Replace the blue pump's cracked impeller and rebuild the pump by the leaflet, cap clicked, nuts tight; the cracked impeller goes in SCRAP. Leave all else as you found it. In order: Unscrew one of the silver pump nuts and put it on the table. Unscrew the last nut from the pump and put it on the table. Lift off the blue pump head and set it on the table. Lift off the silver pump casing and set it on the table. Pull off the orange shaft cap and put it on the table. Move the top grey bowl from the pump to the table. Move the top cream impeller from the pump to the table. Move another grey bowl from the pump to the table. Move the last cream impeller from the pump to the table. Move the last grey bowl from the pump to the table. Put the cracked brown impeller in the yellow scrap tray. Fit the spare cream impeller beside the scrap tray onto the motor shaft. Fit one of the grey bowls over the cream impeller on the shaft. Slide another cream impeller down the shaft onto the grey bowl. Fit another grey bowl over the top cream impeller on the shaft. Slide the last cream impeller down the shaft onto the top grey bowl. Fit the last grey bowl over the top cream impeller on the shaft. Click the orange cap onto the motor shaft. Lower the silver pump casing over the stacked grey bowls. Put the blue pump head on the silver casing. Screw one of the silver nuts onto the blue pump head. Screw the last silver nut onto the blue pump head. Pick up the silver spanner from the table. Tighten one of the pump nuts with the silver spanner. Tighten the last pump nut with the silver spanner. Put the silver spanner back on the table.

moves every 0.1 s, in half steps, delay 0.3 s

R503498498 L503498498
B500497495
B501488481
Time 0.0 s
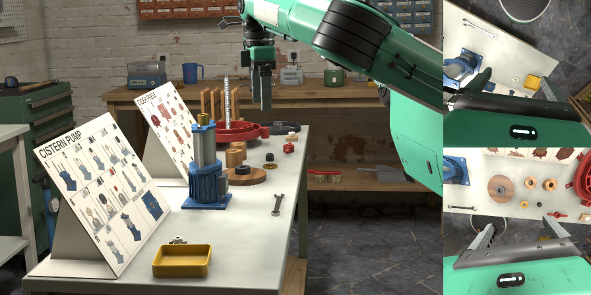C512 R522544726500600500490500599110e611507752 L520548588500600499510499401110e551505500

B501477463
B500467448
R503504512 B500461439
B500460437
B500464442
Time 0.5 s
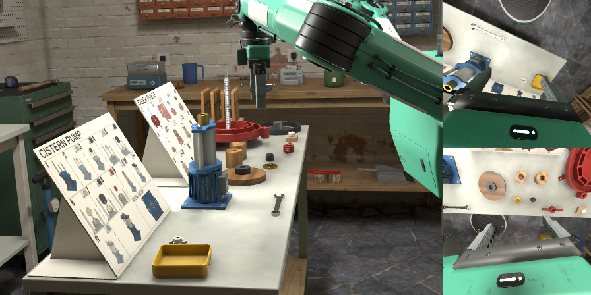C512 R534544745500600501499499600110e624507763 L518548607500600500501500400110e541505518

B500471453
B501481470
B501492487
hold
hold
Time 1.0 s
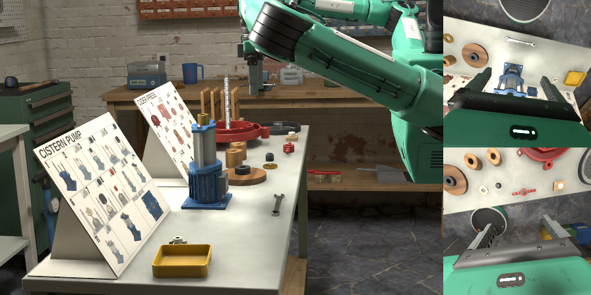C512 R562544781500600500518500598110e653507780 L521547648500600499482499402110e526505555

hold
hold
hold
hold
hold
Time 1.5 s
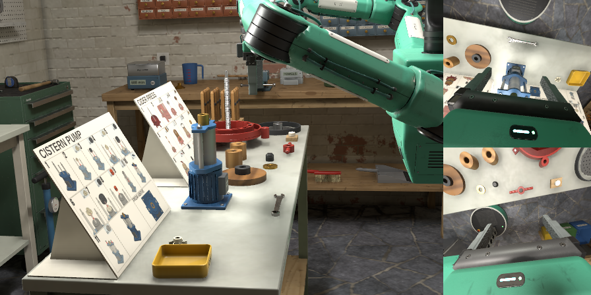C512 R562544781500600500518500598110e654507781 L520548648500600499482499402110e526505556

hold
hold
L488502496500500500492
L470504490500500500473
L449508482
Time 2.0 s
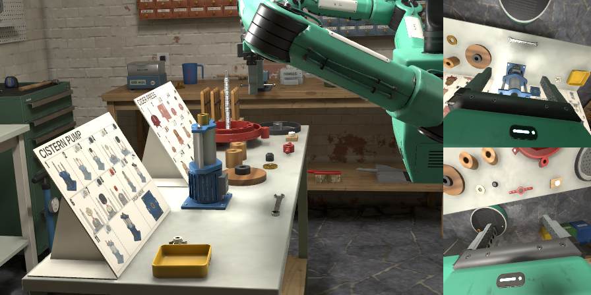C512 R562544781500600500518500598110e653507781 L520548648500600499482499402110e526505556

L431512477500500500472
L419514475
L410516474501500502476e492520495
L408516473
L410518474501498502485
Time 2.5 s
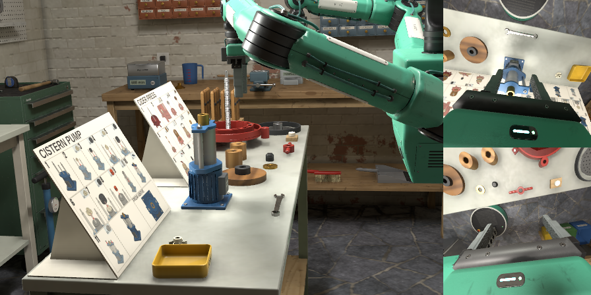C512 R562544781500600500518500598110e653507781 L505550644501600499482499402061e524510554

L424526477
L441534481
L466534488
L487528494
L501516497
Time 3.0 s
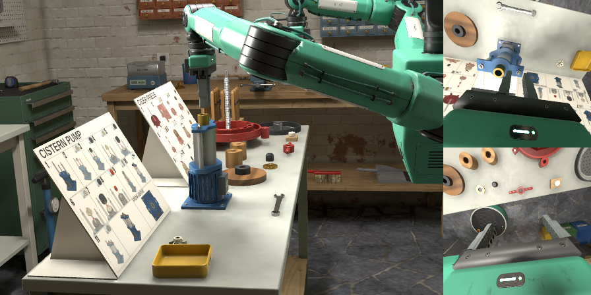C512 R562544781500600500518500598110e653507781 L484557638500600500482500402025e522516554

hold
hold
hold
hold
hold
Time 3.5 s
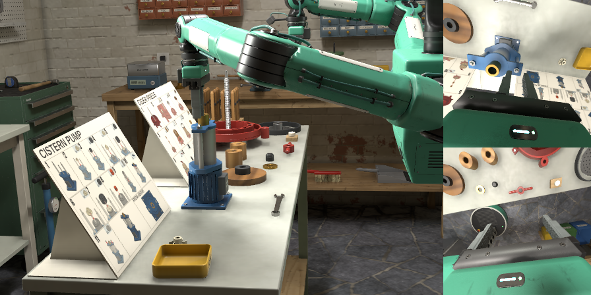C512 R562544781500600500518500598110e653507781 L482561638500600500483500402025e521518553

L502496496
L504496495
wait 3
L503510501
L504520502
L503528501
L502526499
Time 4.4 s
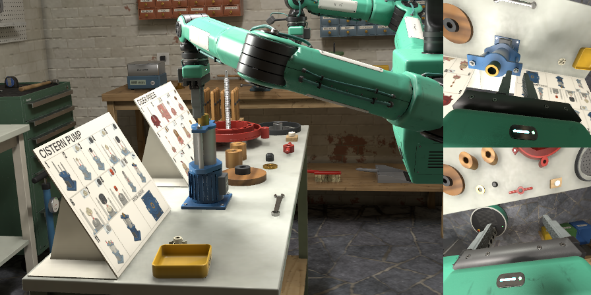C512 R562544781500600500518500598110e653507781 L483561637500600500483500402025e521518553

L502522496
L502516496
hold
hold
L502498499500500500475
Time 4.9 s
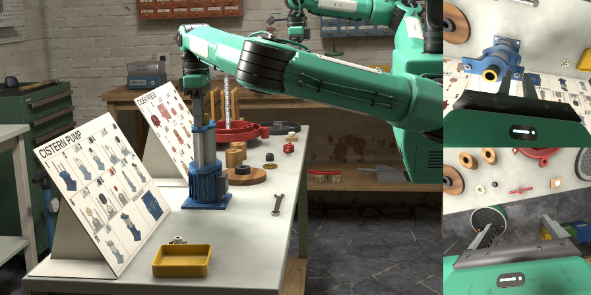C512 R562544781500600500518500598110e653507781 L483568638500600500482500402025e520521552

hold
hold
hold
hold
hold
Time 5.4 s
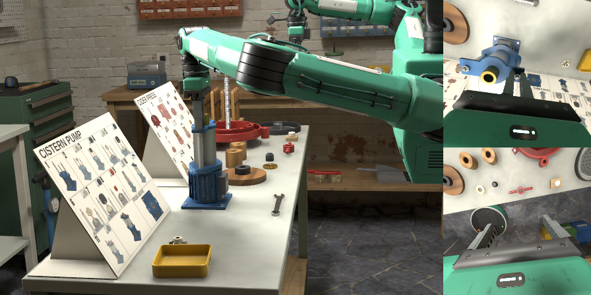C512 R562544781500600500518500598110e653507781 L483568638500600499483499402012e520522553

L501498497500454500500e502490503
L502498499500406500500
L502498499501386502500
L502498499501384502500e508478505
L503498498500384500500
L503498498500384500500
L503498498500384500500
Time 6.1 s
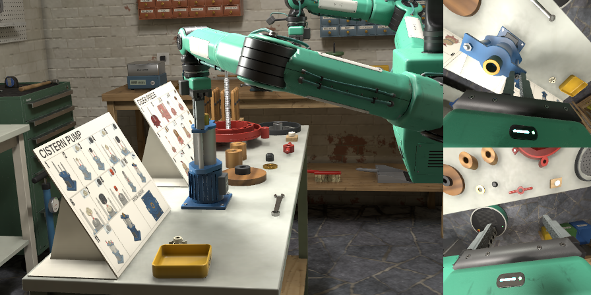C512 R562544781500600500518500598110e653507781 L483568638500600500545500411012e521517553

L503498498500384500500e507478507
L503498498500386500500
L503498498500386500500
L503498498500384500500e508478509
L503498498500384500500
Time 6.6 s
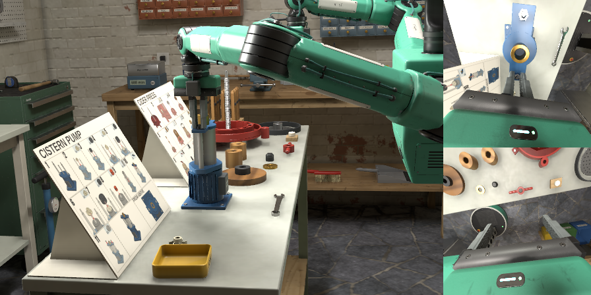C512 R562544781500600500518500598110e653507781 L483568638500600499600500495012e523512554

L504498500500384500500
L504498500500386500500e512474511
L504498500500386500500
L504498500500384500500
L504498500500384500500
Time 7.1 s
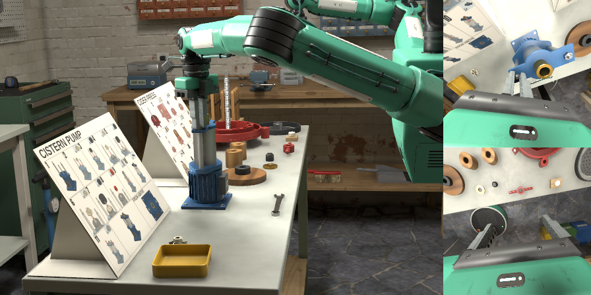C512 R562544781500600500518500598110e653507781 L482568638500600500554500584012e526505555

L506498501500386500500e516470518
L506498501500384500500
L506498501500384500500
L506498501500384500500
L507498503502386499500
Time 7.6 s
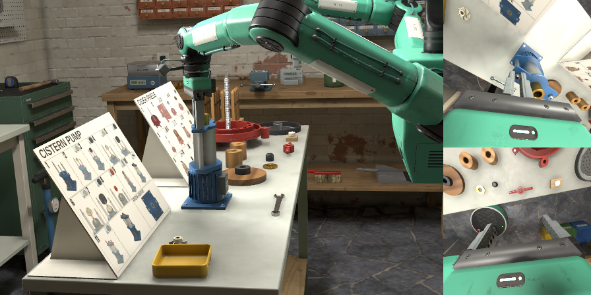C512 R562544781500600500518500598110e653507781 L482568638500600499454500589012e530497559

L507498503502386499500e520468528
L507498503502394499511
L507498503500432500500
L504498502500474500500
L501498497
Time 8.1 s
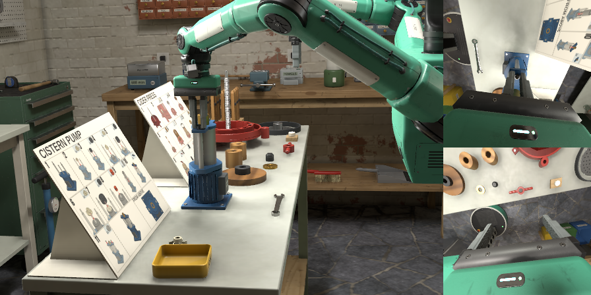C512 R562544781500600500518500598110e653507781 L482568637500600499400500504012e535489564

L499500494502508499500
L501498494500548500500
L502498496500594500500
L503498498500616500500
L501498497501618502500
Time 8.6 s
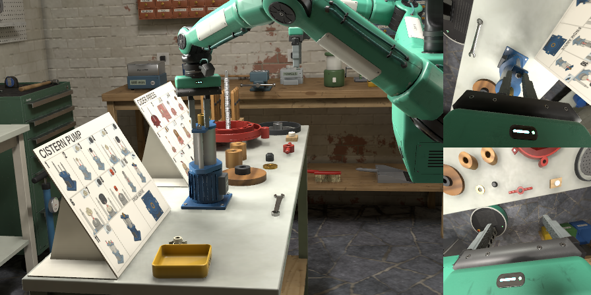C512 R562544781500600500518500598110e653507781 L483568638500600499401500489023e535489564

L501498497501620502500
L502500496500620500500
L502500496500618500500e483532492
L501498497500618500500
L501498497500620500500
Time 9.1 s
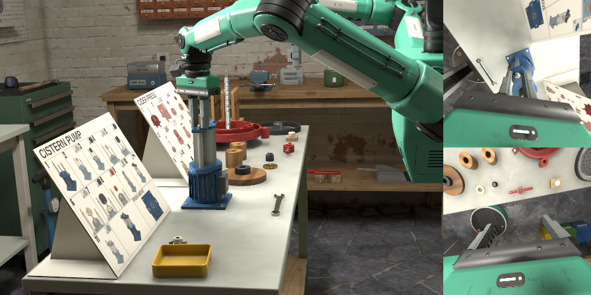C512 R562544781500600500518500598110e653507781 L483568638499600500441500581023e529499558

L501498497500620500500
L502500496500618500500e487526494
L502498496500620500500
L503498498500620500500
L502500499500618500500
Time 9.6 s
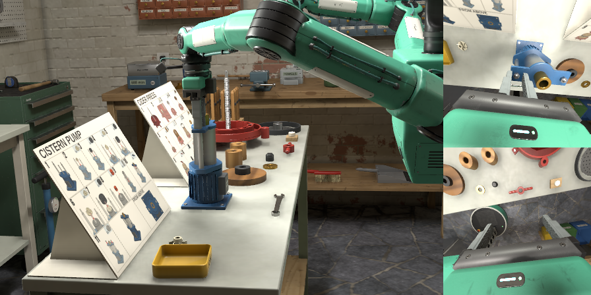C512 R562544781500600500518500598110e653507781 L483568638500600499544501590023e526506555

L501500497500620500500e490524499
L501498494500620500500
L502498496500620500500
L502498499500618500500
L501500497500620500500e492520503
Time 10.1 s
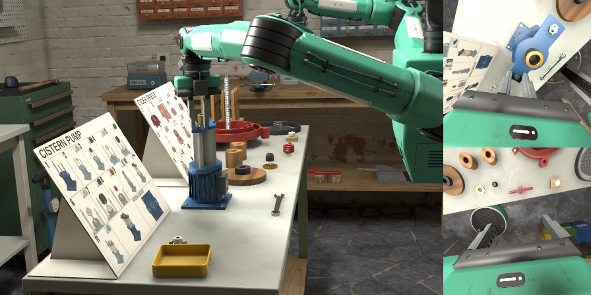C512 R562544781500600500518500598110e653507781 L483568638500600499600500502023e523513553

L502500496500620500500
L502498496500620500500
L503498498500620500500
L502498499500618500500
L501498497500610500477e494514506
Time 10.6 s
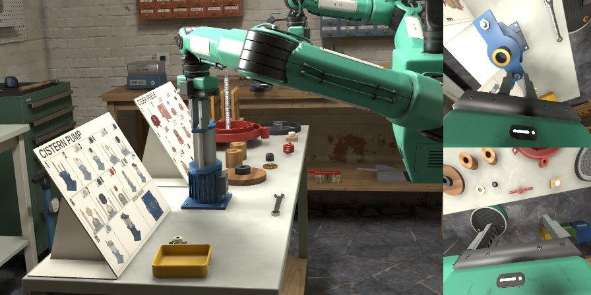C512 R562544781500600500518500598110e653507781 L483568638499600500548500412023e521518552

L501500497500570500500
L502498496500528500500
hold
L503498498500492500500
L503498498500450500500
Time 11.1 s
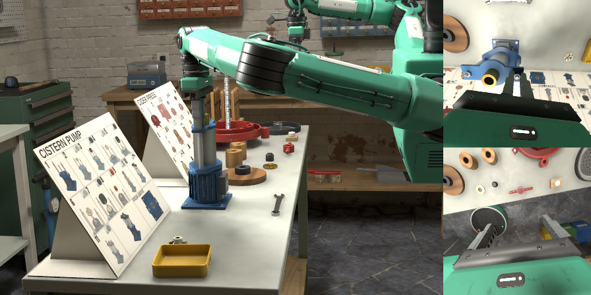C512 R562544781500600500518500598110e653507781 L483568638500600500465500406013e520522552

L503498498500406500500
L503498498500386500500
L503498498500382500500e506480506
L503498498500380500500
L503498498500378500500
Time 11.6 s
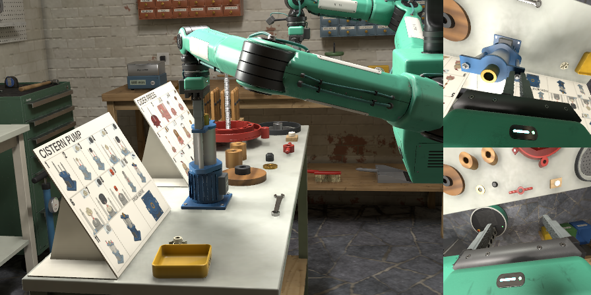C512 R562544781500600500518500598110e654507781 L483568638500600500509500400012e521520552

L503498498500380500500e507480507
L503498498500380500500
L503498498500380500500
L503498498500382500500e508476509
L503498498502380499500
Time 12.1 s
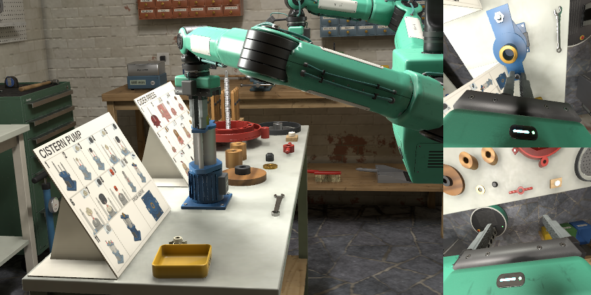C512 R562544781500600500518500598110e653507781 L483568638499600499593500462012e523514553

L503498498502380499500
L504498500500380500500
L504498500500380500500e511472514
L504498500500380500500
L504498500500380500500
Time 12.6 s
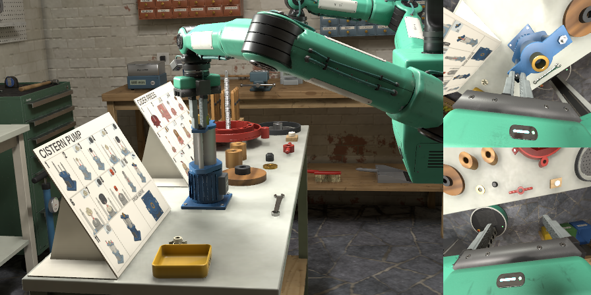C512 R562544781500600500518500598110e654507781 L482568638500600500577500564012e525508554

L504498500500382500500
L504498500500382500500e514470519
L506498501500382500500
L506498501500380500500
L506498501502380499500
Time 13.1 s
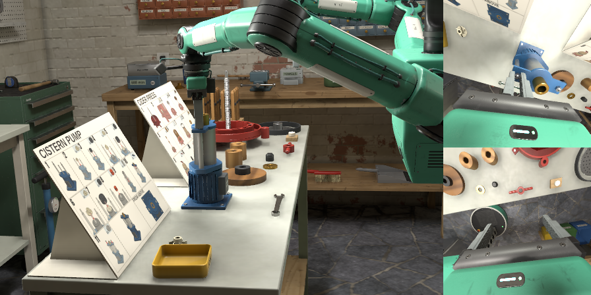C512 R562544781500600500518500598110e653507781 L482568638500600499479501598012e529500557

L506498501502382499500e519468523
L506498501502382499500
L506498501500388500500
L506498501500428500500
hold
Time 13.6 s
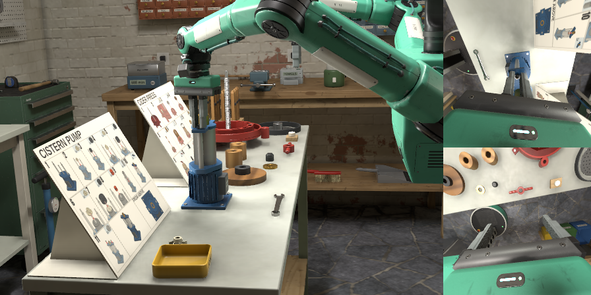C512 R562544781500600500518500598110e653507781 L482568637500600499404500526012e534491562

hold
hold
L507498503502500499511
hold
hold
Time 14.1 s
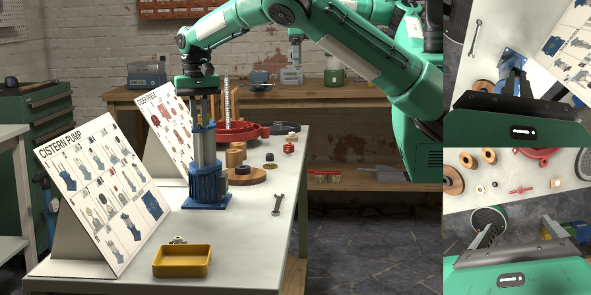C512 R562544781500600500518500598110e654507781 L482568637499600499401499484012e536489564

hold
L500500496500528500500
L500498496500574500500
L500498496500606500500
L501498497501618502500
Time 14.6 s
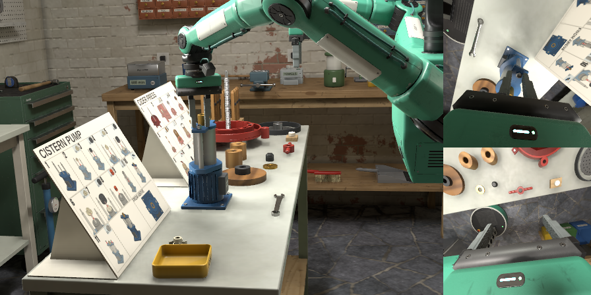C512 R562544781500600500518500598110e653507781 L483568638500600499401500485023e535489564

L502500496501618502500
L502498496500618500500e481532488
L501498497500620500500
L501498497500622500500
L501500497500620500500
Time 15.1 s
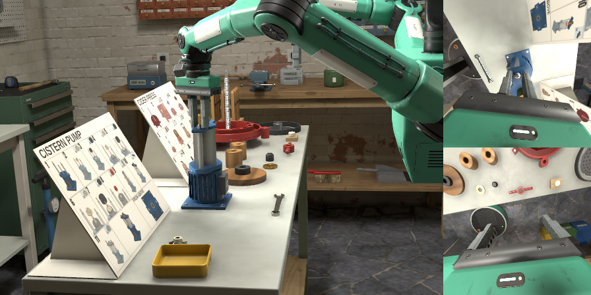C512 R562544781500600500518500598110e653507781 L483568638500600500432500573023e530498558

L502498496500620500500e485528495
L502498496500618500500
L503498498500620500500
L501500497500620500500
L501498497500618500500e489526497
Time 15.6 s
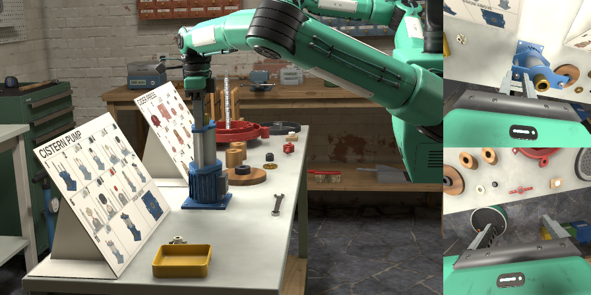C512 R562544781500600500518500598110e653507781 L483568638500600499534501594023e526505555

L501498497502618499500
L502500496500620500500
L502500496500620500500e492522498
L502498496500620500500
L502498499500618500500
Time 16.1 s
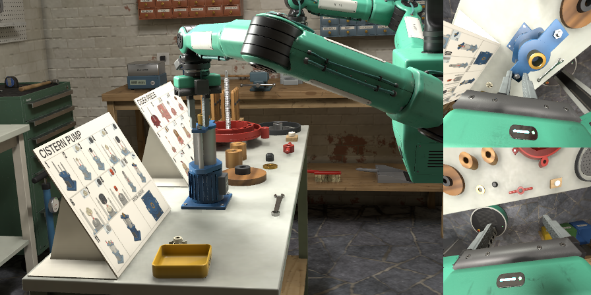C512 R562544781500600500518500598110e653507781 L483568638500600499599500513023e523513553

L502500499500618500500
L502498496500620500500e492522503
L502498496500620500500
L502498496500620500500
L501498497500620500500e494516506
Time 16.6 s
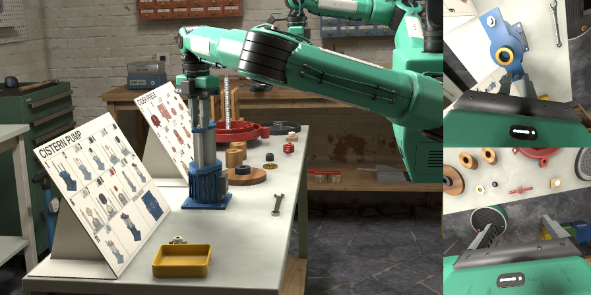C512 R562544781500600500518500598110e653507781 L483568638499600499558500418023e521518553

L502500499500594500477
L502498499500548500500
hold
hold
L502498496500474500500
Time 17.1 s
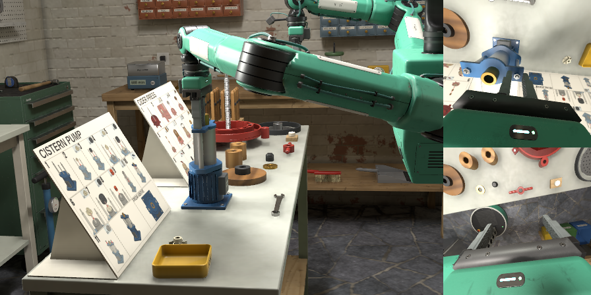C512 R562544781500600500518500598110e653507781 L483568638500600500466500406013e520522552

L503498498500428500500
L503498498500392500500
L503498498500382500500e505482504
L503498498500382500500
L503498498500380500500
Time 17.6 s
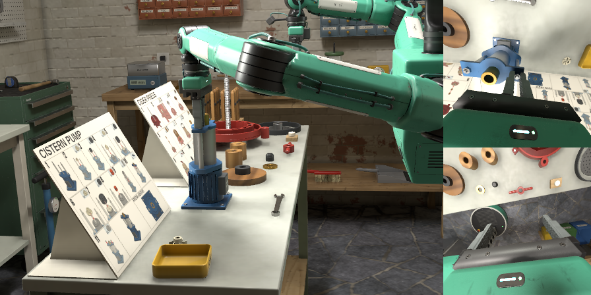C512 R562544781500600500518500598110e653507781 L483568638500600500498500400012e520521553

L503498498500380500500e507478507
L503498498500380500500
L503498498501382502500
L503498498501382502500
L503498498500382500500e508476509
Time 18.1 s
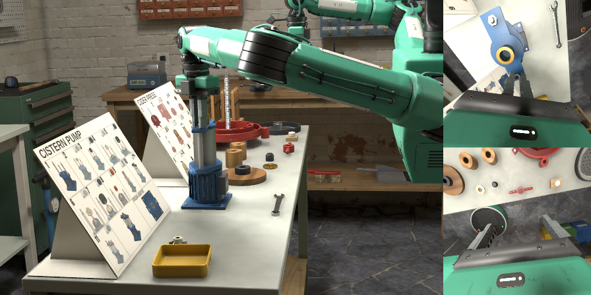C512 R562544781500600500518500598110e654507781 L483568638500600499588500452012e522515553

L503498498500380500500
L503498498500380500500
L504498500500380500500
L504498500500380500500e514472510
L504498500500382500500
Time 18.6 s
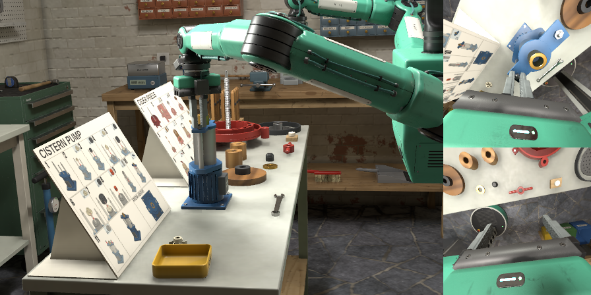C512 R562544781500600500518500598110e654507781 L482568638500600499583501555012e525509554

L504498500500382500500
L504498500502380499500
L506498501502380499500e515470517
L506498501500382500500
L506498501500380500500
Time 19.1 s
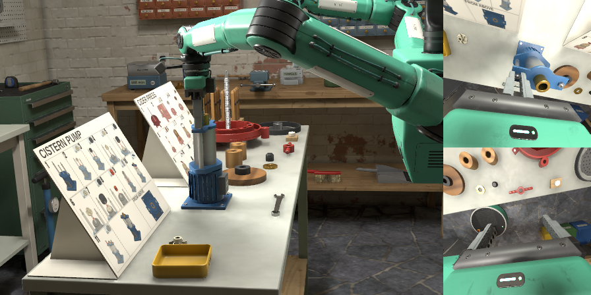C512 R562544781500600500518500598110e653507781 L482568638500600499489501599012e528502556

L506498501500380500500
L506498501500382500500
L507498503502382499500e521468527
L507498503502408499511
L507498503500452500500
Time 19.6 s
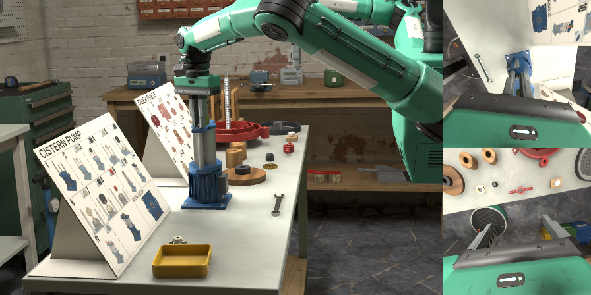C512 R562544781500600500518500598110e653507781 L482567637500600499407500536012e533493561

L503498501
hold
L501500494502528499500
L502498496502574499500
L501498497500606500500
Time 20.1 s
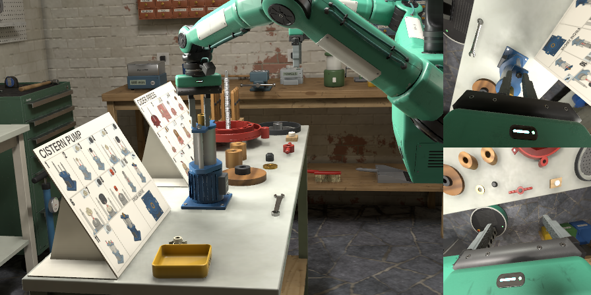C512 R562544781500600500518500598110e654507781 L483567638500600499401499483023e535489564

L501498497501618502500
L501500497501620502500
L501498494500620500500
L502498496500620500500e483530492
L501498497500618500500
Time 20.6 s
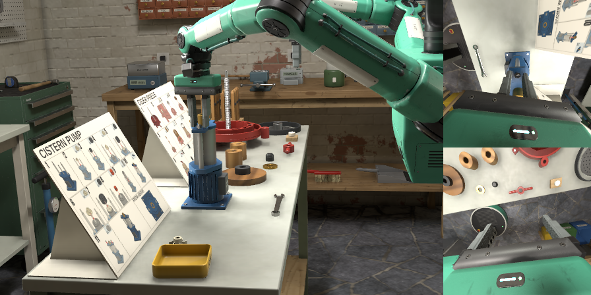C512 R562544781500600500518500598110e653507781 L483567638500600500418500557023e530497559

L501500497500620500500
L501498497500620500500
L502498496500618500500
L502498496500618500500e488526496
L503500498501620502500
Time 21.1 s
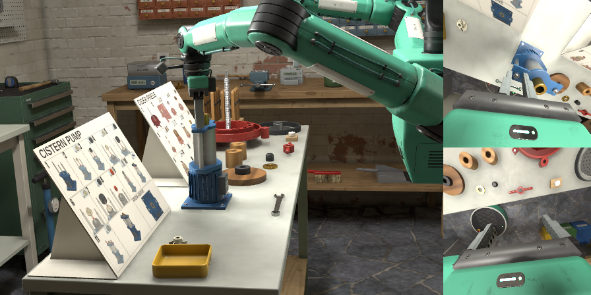C512 R562544781500600500518500598110e653507781 L483568638500600499514501599023e526505556

L503500498500620500500
L501498497500620500500e490524499
L501498497500620500500
L501498497500618500500
L502500496500618500500
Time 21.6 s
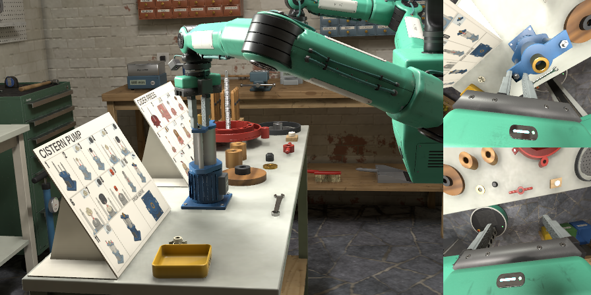C512 R562544781500600500518500598110e653507781 L483567638500600499594501534023e523511554

L502498496500620500500e491522501
L502498496500620500500
L502498499500620500500
L502500499500620500500
L501500497500618500500e494516506
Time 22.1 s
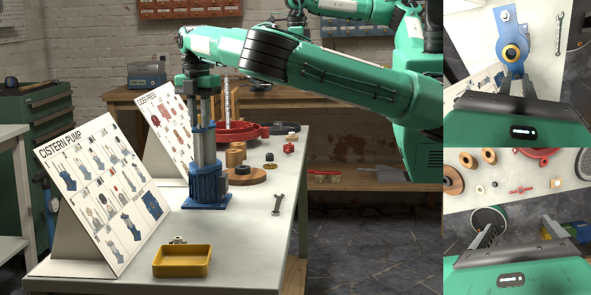C512 R562544781500600500518500598110e653507781 L483567638499600500574500433023e521517552

L502498496500620500500
L502498496500594500477
L502498496500546500500
L501498497498512501500
hold
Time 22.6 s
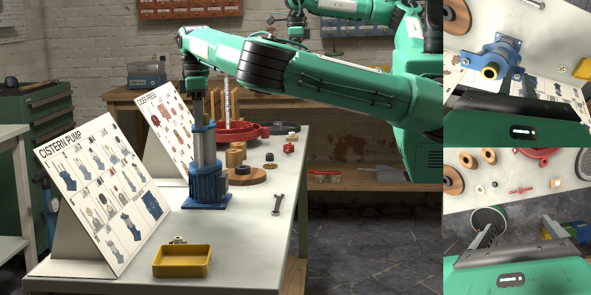C512 R562544781500600500518500598110e653507781 L483567638500600500476500403023e520522552

L501498497500500500500
hold
hold
L502498499500452500500
L502498499500402500500e503486505
L502498499500382500500
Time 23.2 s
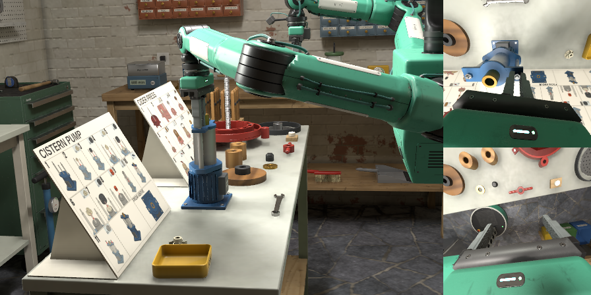C512 R562544781500600500518500598110e653507781 L483567638500600499464499407012e520522553

L501498497500380500500
L501498497501382502500e507480503
L502498496501380502500
L502498496500380500500
L503498498500380500500e507478507
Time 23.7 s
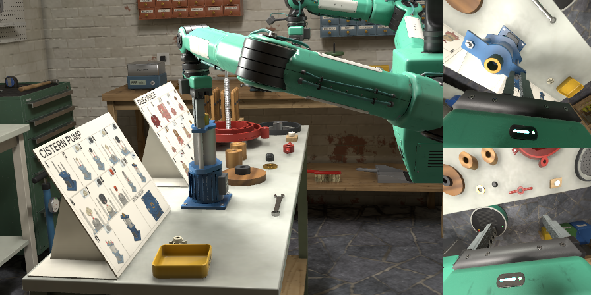C512 R562544781500600500518500598110e653507781 L483567638500600499550499413012e521518553

L503498498500380500500
L503498498500382500500
L503498498500380500500
L503498498500380500500e511474510
L503498498500380500500
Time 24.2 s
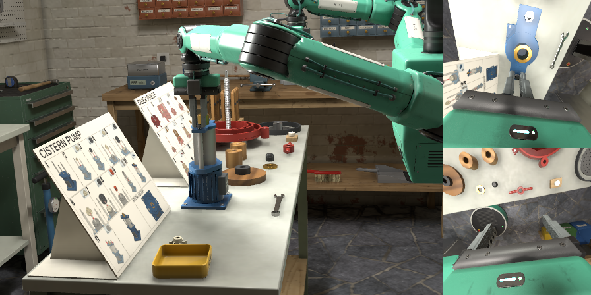C512 R562544781500600500518500598110e653507781 L483567638500600500600500504012e523512553

L503498498500380500500
L504498500500380500500
L504498500500380500500e511472514
L504498500500380500500
L504498500502380499500
